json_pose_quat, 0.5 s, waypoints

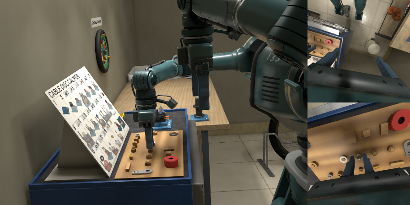R 457 -134 40, 0 0 -100, 8 100 0, 25. L 326 183 263, 0 0 -100, 0 100 0, 110. Base. Camera 419 953 466, 1 -97 -26, -100 1 -8
{"right": {"position": [0.457, -0.134, 0.040], "rotation": [0.001, -0.038, -0.999, -0.001], "gripper": 0.025}, "left": {"position": [0.326, 0.183, 0.263], "rotation": [0.001, 0.000, 1.000, 0.000], "gripper": 0.110}, "base": [0.000, 0.000, 0.000]}

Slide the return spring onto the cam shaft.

{"right": {"position": [0.457, -0.134, 0.034]}, "left": {"position": [0.326, 0.185, 0.263]}}
